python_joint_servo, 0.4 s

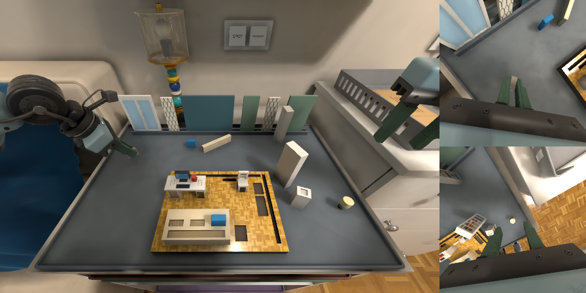R joints 157 63 -98 112 -66 105 70, 434 -322 201, 0 0 -100, -32 -95 0, 45. L joints -43 118 77 112 -84 64 0, 536 256 60, 27 -31 -91, -76 -65 0, 11. Torso joints 318. Base. Head 0 45. Camera 223 0 391, 71 0 -71, 0 -100 0
right.servo_j([2.746, 1.094, -1.713, 1.954, -1.161, 1.829, 1.217])
right.gripper.move(0.045)
left.servo_j([-0.747, 2.058, 1.351, 1.955, -1.462, 1.110, -0.009])
left.gripper.move(0.011)
torso.move(0.318)
base.move(0.000, 0.000, 0.000)
head.move(0.000, 0.787)

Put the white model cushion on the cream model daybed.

right.servo_j([2.747, 1.094, -1.713, 1.953, -1.160, 1.830, 1.217])
left.servo_j([-0.672, 2.118, 1.404, 2.160, -1.450, 1.183, 0.043])
left.gripper.move(0.008)
